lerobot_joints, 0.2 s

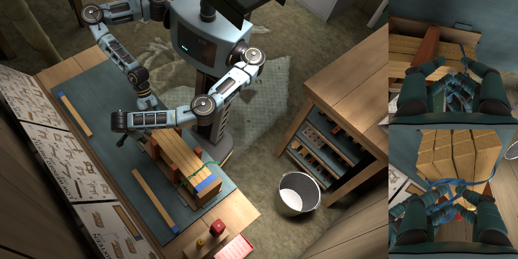R joints 91 42 -111 125 58 -40 -57, 408 8 202, 27 55 -79, -90 44 0, 13, tips 19 -18 131, 19 11 131, -19 8 127, -19 -9 128. L joints 82 1 -90 50 -79 101 -43, 473 6 204, -41 2 -91, -5 -100 0, 26, tips 18 21 131, 19 -21 131, -19 -8 127, -19 8 128. Torso joints 830. Base. Camera 899 541 1414, -42 -27 -87, -62 79 5
{"right_j1.pos": 90.6, "right_j2.pos": 41.6, "right_j3.pos": -110.6, "right_j4.pos": 125.2, "right_j5.pos": 57.6, "right_j6.pos": -39.5, "right_j7.pos": -56.7, "right_grip.pos": 12, "right_thumb_x.pos": 18.8, "right_thumb_y.pos": -17.9, "right_thumb_z.pos": 130.7, "right_index_x.pos": 18.6, "right_index_y.pos": 11.4, "right_index_z.pos": 130.7, "right_middle_x.pos": -18.6, "right_middle_y.pos": 7.7, "right_middle_z.pos": 127.5, "right_ring_x.pos": -18.6, "right_ring_y.pos": -8.5, "right_ring_z.pos": 127.7, "left_j1.pos": 81.7, "left_j2.pos": 1.1, "left_j3.pos": -90.2, "left_j4.pos": 50.4, "left_j5.pos": -78.8, "left_j6.pos": 101.0, "left_j7.pos": -42.5, "left_grip.pos": 23, "left_thumb_x.pos": 18.5, "left_thumb_y.pos": 20.9, "left_thumb_z.pos": 130.8, "left_index_x.pos": 18.6, "left_index_y.pos": -21.0, "left_index_z.pos": 131.2, "left_middle_x.pos": -18.6, "left_middle_y.pos": -8.5, "left_middle_z.pos": 127.4, "left_ring_x.pos": -18.6, "left_ring_y.pos": 8.4, "left_ring_z.pos": 127.5, "t1.pos": 830.4, "forward.pos": 0.0, "left.pos": 0.0, "turn_left.pos": 0.0}

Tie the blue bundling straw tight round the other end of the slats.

{"right_j1.pos": 82.8, "right_j2.pos": 48.4, "right_j3.pos": -108.7, "right_j4.pos": 127.5, "right_j5.pos": 43.5, "right_j6.pos": -30.7, "right_j7.pos": -51.7, "right_grip.pos": 12, "right_thumb_x.pos": 18.8, "right_thumb_y.pos": -17.9, "right_thumb_z.pos": 130.7, "right_index_x.pos": 18.6, "right_index_y.pos": 11.3, "right_index_z.pos": 130.7, "right_middle_x.pos": -18.6, "right_middle_y.pos": -5.2, "right_middle_z.pos": 120.5, "right_ring_x.pos": -18.6, "right_ring_y.pos": 4.2, "right_ring_z.pos": 121.1, "left_j1.pos": 81.8, "left_j2.pos": 0.8, "left_j3.pos": -90.2, "left_j4.pos": 49.8, "left_j5.pos": -78.8, "left_j6.pos": 101.1, "left_j7.pos": -42.8, "left_grip.pos": 23, "left_thumb_x.pos": 18.5, "left_thumb_y.pos": 20.9, "left_thumb_z.pos": 130.8, "left_index_x.pos": 18.6, "left_index_y.pos": -20.6, "left_index_z.pos": 131.1, "left_middle_x.pos": -18.6, "left_middle_y.pos": 4.4, "left_middle_z.pos": 120.6, "left_ring_x.pos": -18.6, "left_ring_y.pos": -4.4, "left_ring_z.pos": 120.8, "t1.pos": 830.4, "forward.pos": 0.0, "left.pos": 0.0, "turn_left.pos": 0.0}
